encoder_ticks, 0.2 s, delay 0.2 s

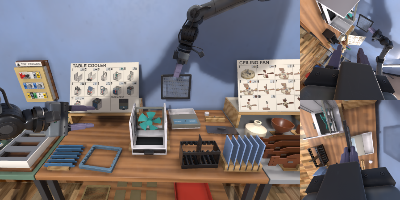R joints 65 45 -89 82 -56 -10 67, 540 -248 333, 16 20 -97, 81 -59 1, 6. L joints 16 54 -45 77 -49 41 114, 404 246 323, 14 -92 -35, 33 -29 90, 44. Torso joints 772. Base. Camera -100 330 608, 76 -48 -44, -55 -83 -3
2790,2560,1035,2983,1407,1936,2812,6,2228,2665,1540,2925,1486,2514,3345,44,772,0,0,2048

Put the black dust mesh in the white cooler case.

2834,2412,1032,2921,1361,1914,2901,0,2228,2666,1541,2926,1486,2514,3346,44,771,0,0,2048
